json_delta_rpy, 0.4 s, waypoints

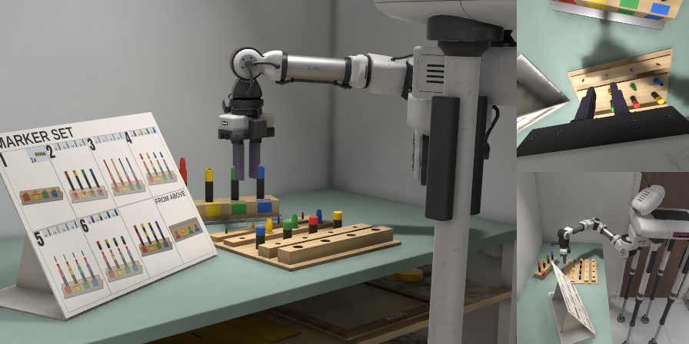R 715 28 132, -1 0 -100, -1 -100 0, 27. Base. Camera -597 1136 429, 74 -65 -17, -66 -76 1

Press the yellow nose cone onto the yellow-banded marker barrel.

{"arm": {"position": {"x": -60.6, "y": -6.4, "z": -47.5}}, "base": {"forward": 0.0, "left": -0.1, "turn_left": 0.0}}
